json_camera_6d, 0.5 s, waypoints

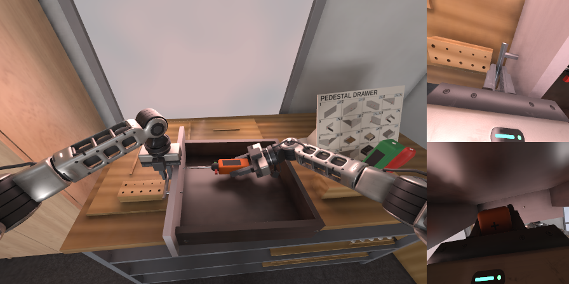R 70 95 593, -91 34 23, 6 66 -75, 42. L -152 111 543, 0 75 66, 100 -4 4, 11. Base. Camera 539, 0 -75 -66
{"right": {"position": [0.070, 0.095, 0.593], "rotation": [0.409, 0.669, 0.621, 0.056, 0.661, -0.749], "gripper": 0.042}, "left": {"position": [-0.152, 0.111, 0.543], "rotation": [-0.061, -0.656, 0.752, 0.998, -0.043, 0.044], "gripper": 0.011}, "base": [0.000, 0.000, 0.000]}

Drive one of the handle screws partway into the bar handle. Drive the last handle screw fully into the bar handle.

{"right": {"position": [0.066, 0.095, 0.592], "rotation": [0.406, 0.669, 0.622, 0.056, 0.661, -0.748], "gripper": 0.032}, "left": {"position": [-0.152, 0.110, 0.543], "rotation": [-0.059, -0.657, 0.752, 0.998, -0.044, 0.041], "gripper": 0.000}, "base": [0.000, 0.000, 0.000]}
